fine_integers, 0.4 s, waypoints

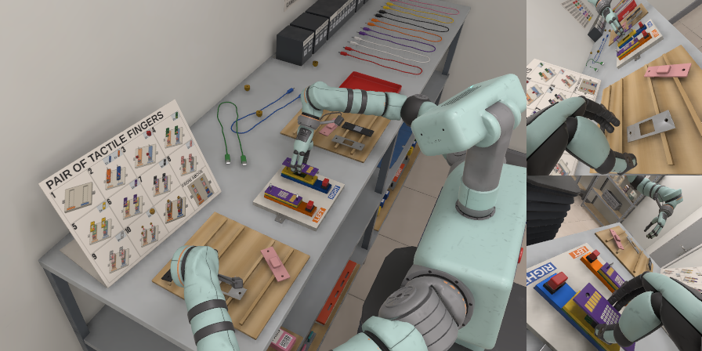R 510 -242 918, -1 2 -100, 1 100 2, 29, tips 13 19 104, 17 60 105, 3 61 105. L 501 236 950, 0 0 -100, -50 87 0, 42, tips 13 -12 105, 18 -67 106, 4 -67 106. Base. Camera 99 737 1847, 35 -64 -68, -87 -49 1
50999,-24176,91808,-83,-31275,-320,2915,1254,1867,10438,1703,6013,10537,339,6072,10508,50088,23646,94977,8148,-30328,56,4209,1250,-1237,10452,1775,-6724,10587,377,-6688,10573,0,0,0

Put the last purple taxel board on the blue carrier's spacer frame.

50839,-24094,91737,-75,-31279,-308,1431,1254,3367,10038,1683,5023,10331,339,5671,10408,50080,23653,94979,8148,-30329,48,4207,1258,-1224,10452,1773,-6718,10589,380,-6698,10572,0,4,-1
